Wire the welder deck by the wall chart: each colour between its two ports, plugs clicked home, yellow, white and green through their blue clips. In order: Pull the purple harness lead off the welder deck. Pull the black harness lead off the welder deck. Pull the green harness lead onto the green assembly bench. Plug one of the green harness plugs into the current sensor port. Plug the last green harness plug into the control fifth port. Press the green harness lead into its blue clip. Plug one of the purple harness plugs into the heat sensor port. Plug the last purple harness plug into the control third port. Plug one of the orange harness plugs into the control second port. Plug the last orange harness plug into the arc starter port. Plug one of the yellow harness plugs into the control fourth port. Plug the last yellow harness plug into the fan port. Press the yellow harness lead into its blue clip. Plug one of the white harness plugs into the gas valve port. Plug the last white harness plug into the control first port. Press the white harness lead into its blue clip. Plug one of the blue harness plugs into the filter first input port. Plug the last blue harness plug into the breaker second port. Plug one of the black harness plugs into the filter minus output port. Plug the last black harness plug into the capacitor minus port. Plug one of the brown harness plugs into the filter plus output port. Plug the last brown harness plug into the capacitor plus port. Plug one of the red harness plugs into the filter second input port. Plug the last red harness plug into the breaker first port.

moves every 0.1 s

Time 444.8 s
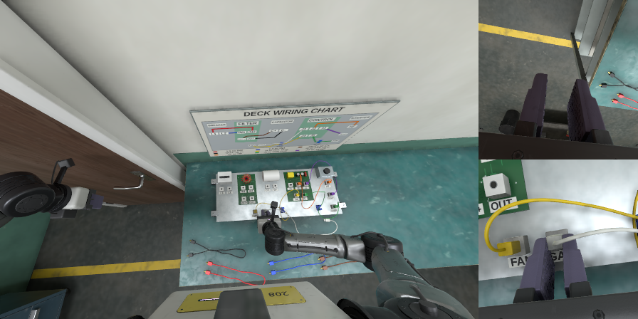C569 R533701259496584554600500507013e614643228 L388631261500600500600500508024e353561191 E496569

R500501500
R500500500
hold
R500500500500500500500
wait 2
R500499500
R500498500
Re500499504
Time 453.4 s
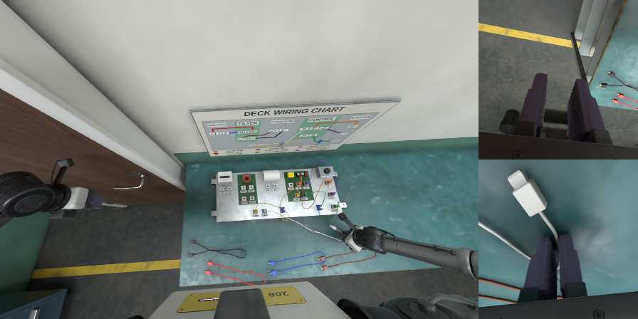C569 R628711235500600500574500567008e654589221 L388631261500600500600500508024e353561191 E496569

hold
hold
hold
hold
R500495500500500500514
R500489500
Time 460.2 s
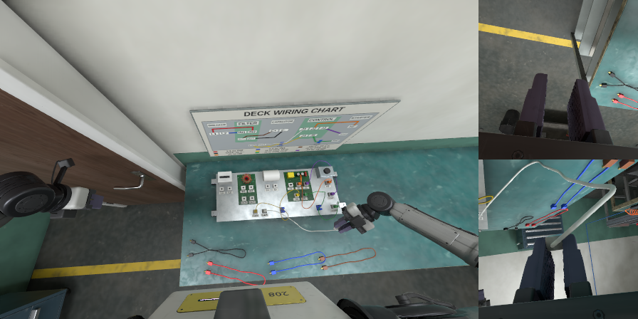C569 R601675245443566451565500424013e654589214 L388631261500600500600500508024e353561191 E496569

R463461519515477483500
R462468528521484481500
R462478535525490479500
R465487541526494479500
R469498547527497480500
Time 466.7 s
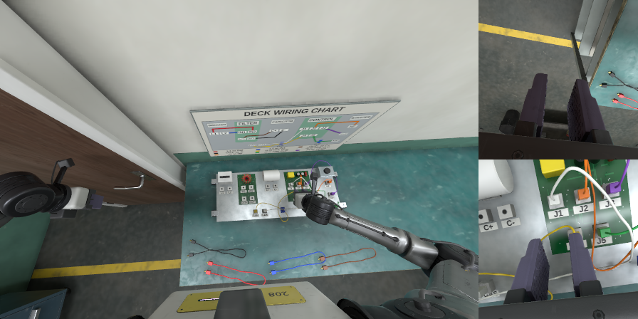C569 R570680279498590543600500505024e640618223 L388631261500600500600500508024e353561191 E496569

R504459466475506500500
R504466463470507500500
R504481465469507501500
R504500469471507502500
R502516476477506502500
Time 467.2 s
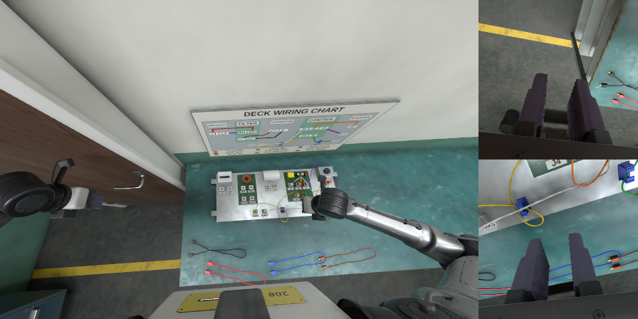C569 R572670262500600495600500493024e644610228 L388631261500600500600500508024e353561191 E496569

R500524486486504501500
R500520495493502500500
R501511499
hold
R500500500
hold
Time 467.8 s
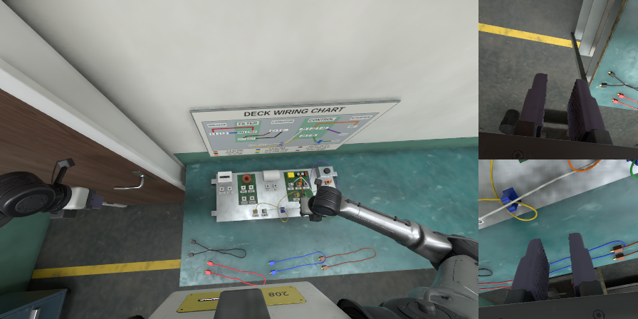C569 R572677259499599486600499490024e642613227 L388631261500600500600500508024e353561191 E496569

hold
hold
R500500501
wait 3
R499502501499507500495
R497506503499516501500
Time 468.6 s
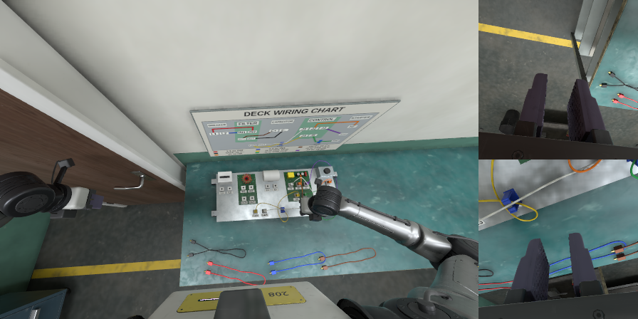C569 R572677260499599486599499487024e642613227 L388631261500600500600500508024e353561191 E496569

R496510504499525501500
R496512505499532500500
R495514506498538501500
R495515507498541501500
R496516506499542502500
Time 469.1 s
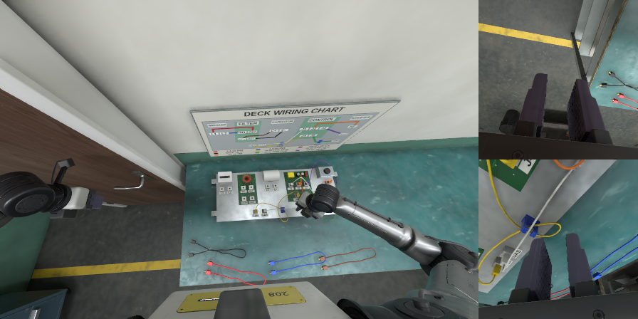C569 R570683263489598486575499434019e640619223 L388631261500600500600500508024e353561191 E496569

R497516506499541502500
R498516505499539502500e495510484
R498514504500536501500e494510485
R499512503500529501500
R499509501500521501500
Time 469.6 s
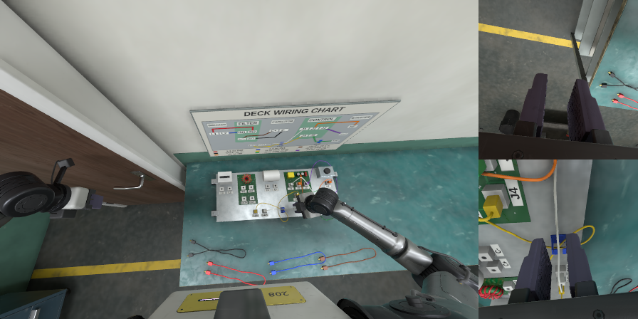C569 R568690265480598495522499403019e637624215 L388631261500600500600500508024e353561191 E496569

R500505501500512500500
hold
hold
hold
R502506500
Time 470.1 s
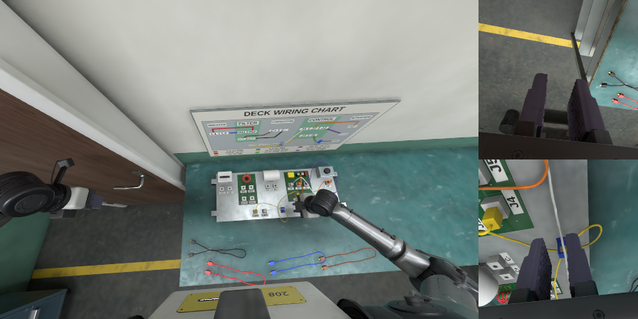C569 R568692265480598498508499400019e636625213 L388631261500600500600500508024e353561191 E496569

R504514500500500501500
R507522499
R508525499501500501500
R506523500501499501500
R504519500
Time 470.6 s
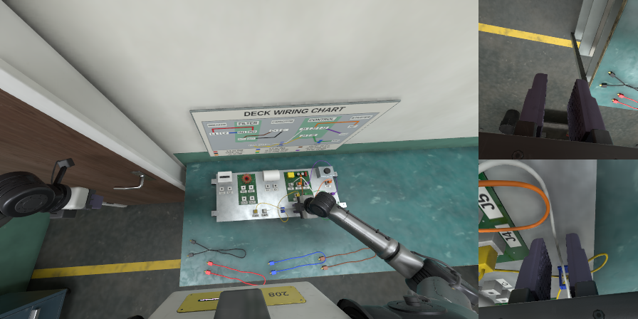C569 R572703265478597498508500400019e634627211 L388631261500600500600500508024e353561191 E496569

R502511501
hold
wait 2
R500500500500500500481
hold
hold
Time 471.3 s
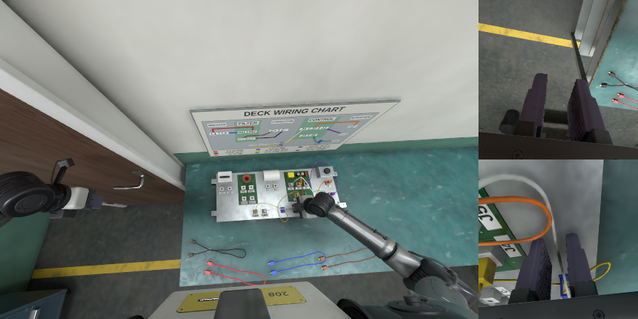C569 R572705265478597498508500400014e633628211 L388631261500600500600500508024e353561191 E496569

hold
hold
hold
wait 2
R498495500500500499500
R497489500500500496500
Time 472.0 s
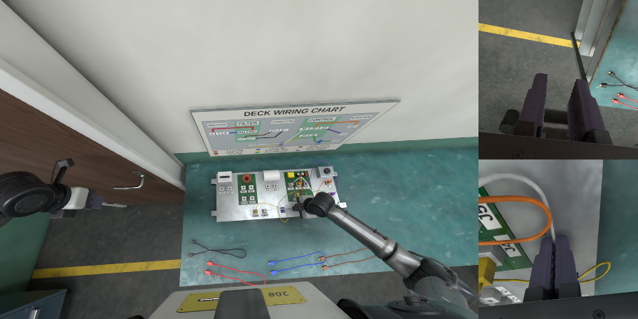C569 R572705265478598498508500400001e633628211 L388631261500600500600500508024e353561191 E496569

R493483499500500493500
R490482498501499491500
R484485498501498489500
R481491497501497489500
R483498498501497491500
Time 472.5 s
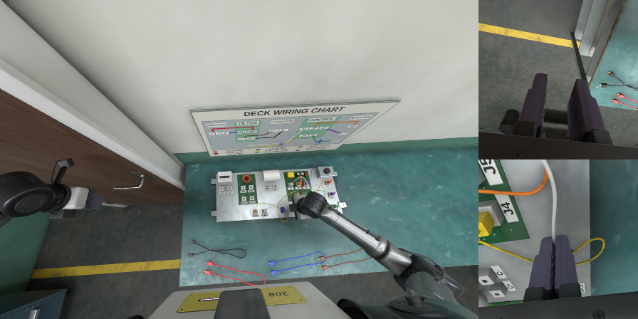C569 R565697264494600500511500401001e629633213 L388631261500600500600500508024e353561191 E496569

R489502499500498494500
R494503500500499497500
hold
hold
hold
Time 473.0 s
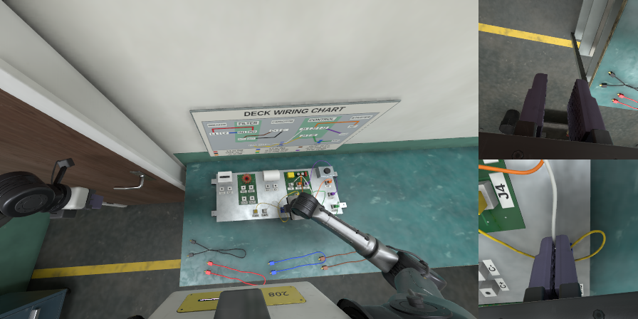C569 R562698264500600500513500401001e625636214 L388631261500600500600500508024e353561191 E496569

hold
hold
R500500499e502498502
R501501499
hold
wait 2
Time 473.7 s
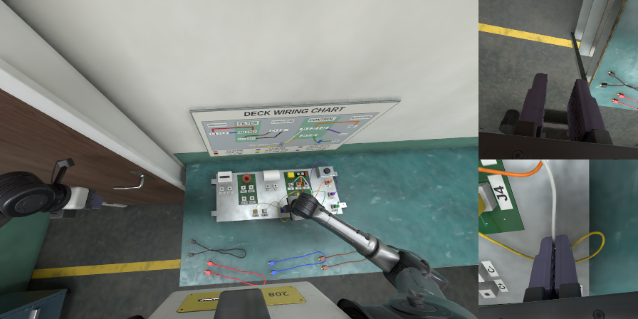C569 R563698264500600500513500401001e626635215 L388631261500600500600500508024e353561191 E496569

R500501501500493500500
R500504503500487500500
R500506503500487500500
R500507501500491500500
R500508499
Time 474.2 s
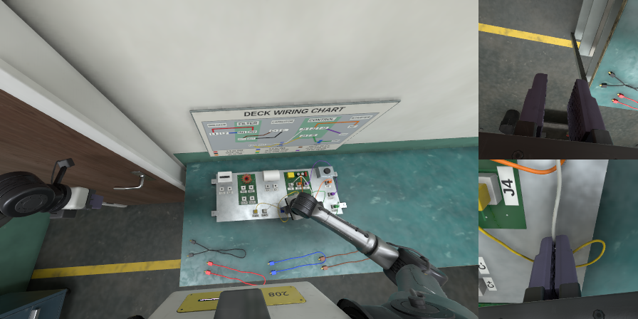C569 R562700264500600500529500404001e626635217 L388631261500600500600500508024e353561191 E496569

R500509500
R500510500
R500509500
R500506500
hold
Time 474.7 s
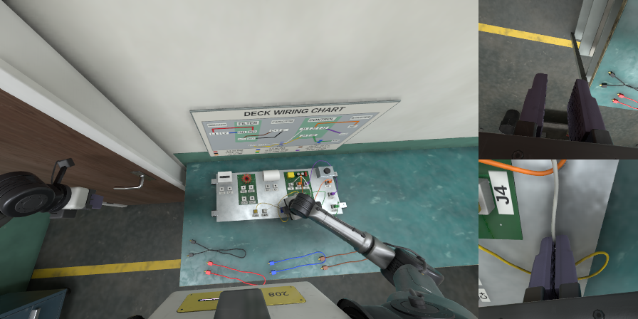C569 R563705265500600500529500404001e625636216 L388631261500600500600500508024e353561191 E496569

hold
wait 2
R500503500
R501505500500501500500
R501504502
R501502505500498500500
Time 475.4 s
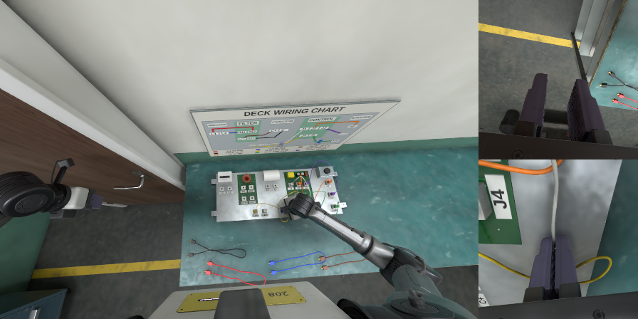C569 R563706265500600500529500404001e624637216 L388631261500600500600500508024e353561191 E496569

R500500508500494500500
R500500508500491500500
R500500505500493500500
hold
R500500500
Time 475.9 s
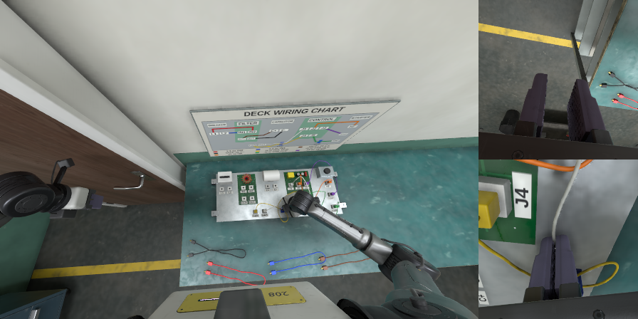C569 R563706267500600500538500408001e624636219 L388631261500600500600500508024e353561191 E496569

hold
hold
hold
R500500500500500500513
hold
hold
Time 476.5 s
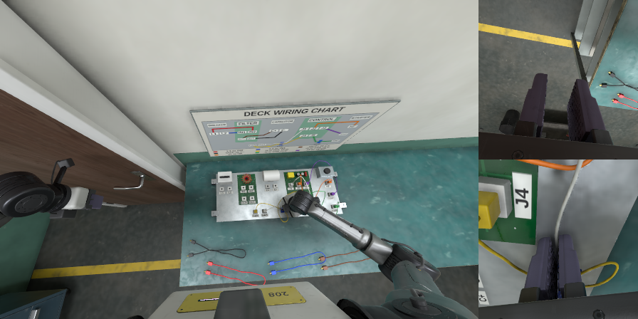C569 R563706268500600500538500408007e624636219 L388631261500600500600500508024e353561191 E496569

hold
hold
hold
R500494501
R500487501
R500478500e508492504
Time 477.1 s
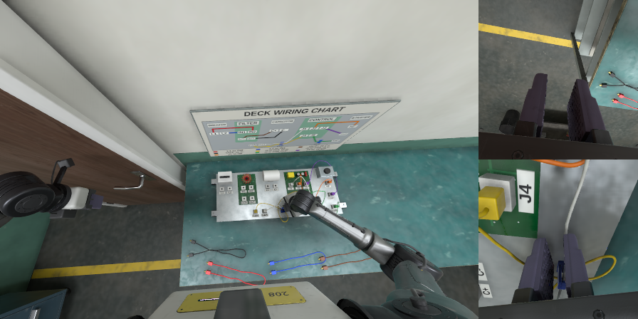C569 R563703268500600500538500407014e625636219 L388631261500600500600500508024e353561191 E496569

R496473498
R487472495
R478476492
R482486493
R493495497
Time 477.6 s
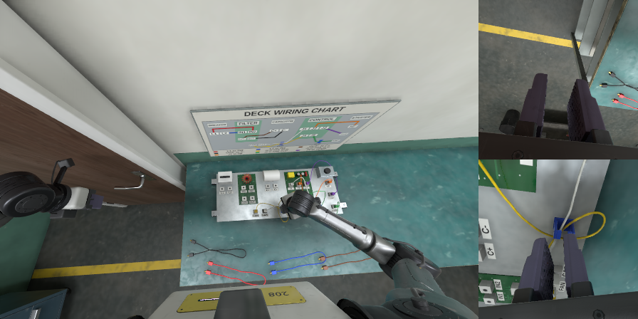C569 R556692265500600500538500408014e625636221 L388631261500600500600500508024e353561191 E496569

hold
hold
R500493500500500500514
R500483499
R500473497499500502500
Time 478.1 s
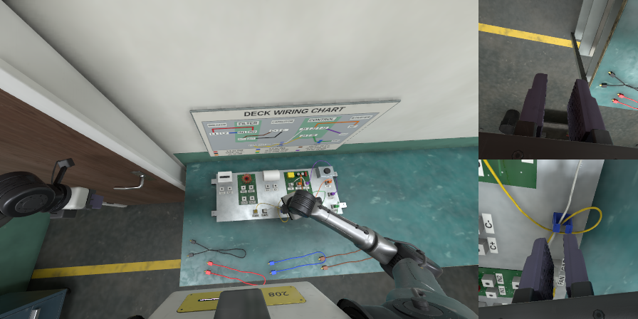C569 R556687265500600500538500407015e625635221 L388631261500600500600500508024e353561191 E496569

R499468491498501505500
R497473475495502513500e521481487
R494484458492503521500e529472473
R493497445490504527500e532465463
R492504441489504530500
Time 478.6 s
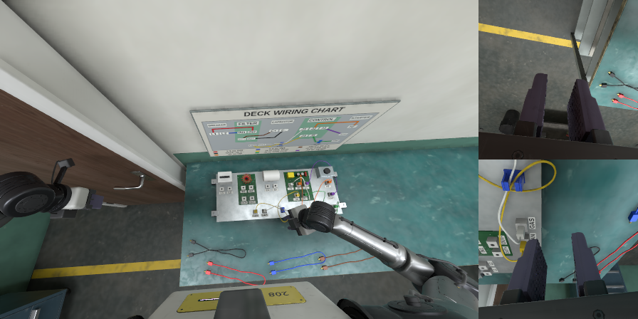C569 R554678246468594489534500406028e636625212 L388631261500600500600500508024e353561191 E496569

R493506439490504530500
R496505439491504529500
R498505438492504527500
R499507441493504526500
R496520453494504522500
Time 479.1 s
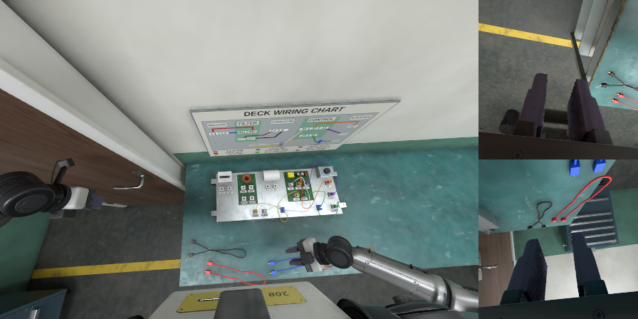C569 R552681216427565479527500404028e648605199 L388631261500600500600500508024e353561191 E496569

R492532467496503517500
R489535481497502512500
R491528490498501507500
R496516497
hold
